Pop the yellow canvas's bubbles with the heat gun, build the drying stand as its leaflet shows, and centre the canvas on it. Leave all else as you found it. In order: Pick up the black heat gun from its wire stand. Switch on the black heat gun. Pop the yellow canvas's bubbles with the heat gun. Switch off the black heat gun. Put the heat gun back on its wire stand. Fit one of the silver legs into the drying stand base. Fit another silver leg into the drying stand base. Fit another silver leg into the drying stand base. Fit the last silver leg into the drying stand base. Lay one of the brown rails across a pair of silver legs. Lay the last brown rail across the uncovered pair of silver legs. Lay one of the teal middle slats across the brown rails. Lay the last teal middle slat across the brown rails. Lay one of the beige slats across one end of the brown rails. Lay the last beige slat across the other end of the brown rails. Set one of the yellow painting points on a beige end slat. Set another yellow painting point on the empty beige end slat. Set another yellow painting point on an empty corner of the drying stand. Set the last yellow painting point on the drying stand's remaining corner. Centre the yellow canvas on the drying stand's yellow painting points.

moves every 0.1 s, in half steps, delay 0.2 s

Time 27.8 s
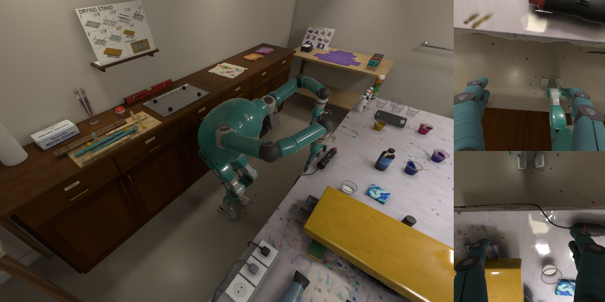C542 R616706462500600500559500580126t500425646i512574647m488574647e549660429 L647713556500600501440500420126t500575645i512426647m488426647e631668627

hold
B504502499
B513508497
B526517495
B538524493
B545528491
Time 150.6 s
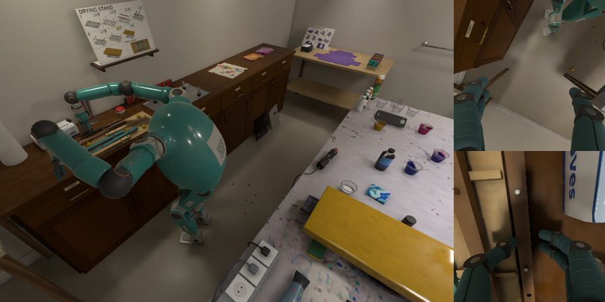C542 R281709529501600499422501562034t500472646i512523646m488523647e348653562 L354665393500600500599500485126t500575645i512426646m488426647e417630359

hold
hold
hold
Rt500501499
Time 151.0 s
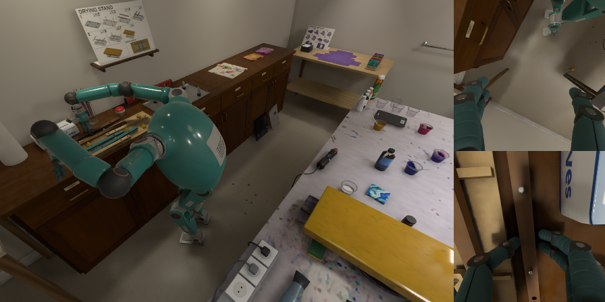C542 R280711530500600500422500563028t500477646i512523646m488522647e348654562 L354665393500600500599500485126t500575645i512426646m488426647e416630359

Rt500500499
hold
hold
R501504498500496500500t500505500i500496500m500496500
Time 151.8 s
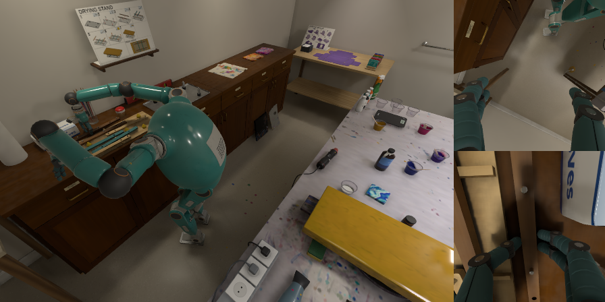C542 R280711530500600500420500560023t500480645i512520646m488520646e348654562 L354665393500600500599500485126t500575645i512426646m488426647e417630359

Ri500496500m500501500
Rt500504499i500498499m500497499
Rt500514495i500490496m500489496
Rt500523490i500483493m500482493
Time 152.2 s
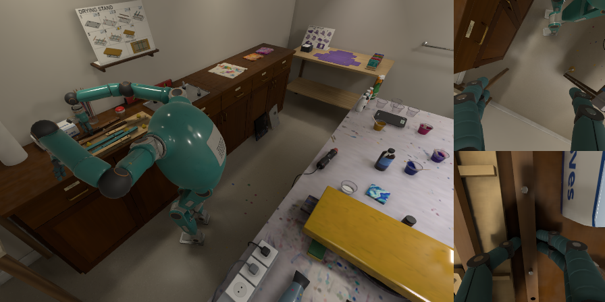C542 R280711530499600500420499560024t500478645i512518646m488519646e348654563 L354665393500600500599500485126t500575645i512426646m488426647e417630359

R502498499t500525488i500481492m500481492
R505474495500498500500t500524489
R511444490i500481493m500481493
R516422486e506454500
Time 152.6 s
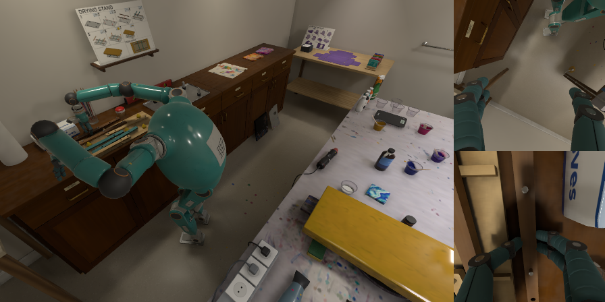C542 R281709530500600500420500560018t500482644i512517645m488517645e348653563 L354665393500600500599500485126t500575645i512426646m488426647e417630359

R520416489e508448500
R527418501
R539430518
R554454547
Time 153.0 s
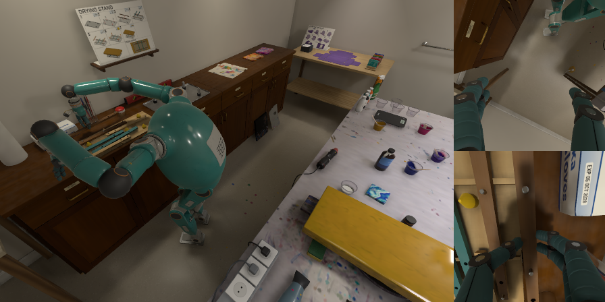C542 R286692528500600500420499559018t500482644i512517646m488517646e350643565 L354665393500600500599500485126t500575645i512426646m488426647e417630359

R566478571
R569494582501502498500
R569500584e555490597
R569502584
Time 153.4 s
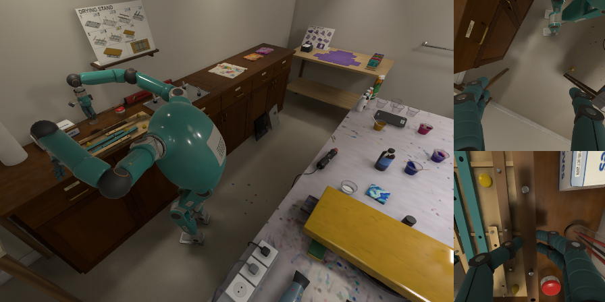C542 R299685542499600501420499560018t500482644i512517646m488517646e359639585 L354665393500600500599500485126t500575645i512426646m488426647e417630359

R569502582
R569502582
R567502582
R567502582499502498500
